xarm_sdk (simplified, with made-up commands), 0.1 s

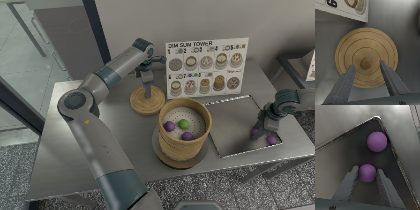R 503 -214 18, 0 0 -100, -92 39 0, 44. L 706 316 96, 0 0 -100, -96 -27 0, 58. Base. Camera 122 256 802, 57 1 -82, 0 -100 -1
right.set_servo_cartesian([502.8, -214.2, 17.8, -179.9, -0.1, -112.6])
right.set_gripper_position(292)
left.set_servo_cartesian([706.2, 316.5, 95.9, -179.9, -0.2, -74.4])
left.set_gripper_position(388)
base.move(0.0, 0.0, 0.0)

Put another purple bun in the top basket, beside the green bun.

right.set_servo_cartesian([503.9, -214.4, 18.2, -179.9, -0.1, -112.6])
right.set_gripper_position(272)
left.set_servo_cartesian([706.3, 316.4, 95.8, -179.9, -0.3, -74.4])
base.move(-0.1, 0.2, 0.0)
